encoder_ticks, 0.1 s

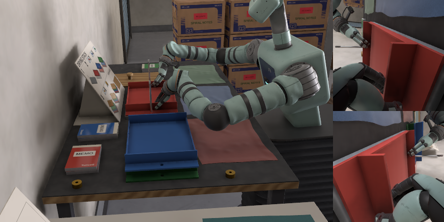R joints 35 71 -5 89 125 -75 -74, 591 -389 859, 60 -1 -80, 2 100 0, 12, tips 12 27 104, 17 51 105, 4 51 105. L joints 83 28 -57 93 67 -65 -5, 592 -95 859, 61 -2 -80, 2 100 -1, 12, tips 14 -27 104, 18 -51 105, 7 -52 105. Torso joints 139. Base. Camera 621 1337 1444, -5 -92 -39, -100 6 -3
2445,2858,1993,3063,3476,1190,1208,12,12,27,104,17,51,105,4,51,105,2992,2369,1399,3108,2810,1312,1988,12,14,-27,104,18,-51,105,7,-52,105,139,0,0,2048

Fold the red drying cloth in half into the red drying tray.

2445,2858,1993,3064,3476,1190,1208,26,13,19,105,17,58,105,4,58,105,2992,2370,1399,3109,2810,1312,1989,26,13,-19,104,18,-59,105,6,-59,105,139,0,0,2048
